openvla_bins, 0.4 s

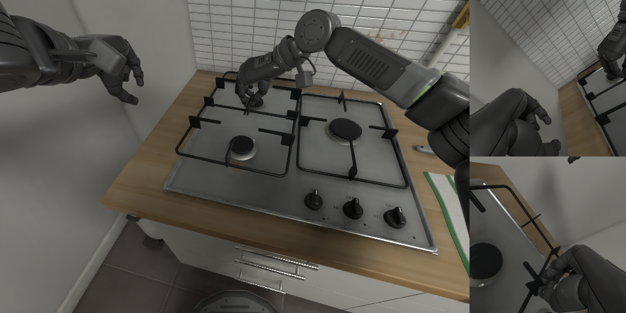R 40 -149 560, -6 44 90, -99 -14 1, 0, tips 16 41 124, 22 54 126, 7 53 125, -11 48 119, -27 49 109. L -188 -127 395, 5 34 94, -13 93 -33, 14, tips 15 -26 124, 15 -67 125, 7 -43 74, -10 -40 66, -22 -40 59. Base. Head 0 45. Camera 610, 0 -64 -76

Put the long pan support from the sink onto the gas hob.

130 130 139 128 125 126 0 128 128 128 128 128 128 128 128 128 128 128 128 128 128 128 128 128 128 128 128 128 38 128 128 128 128 128 128 128 128 128 128 128 128 128 128 128 128 128 128 128 128
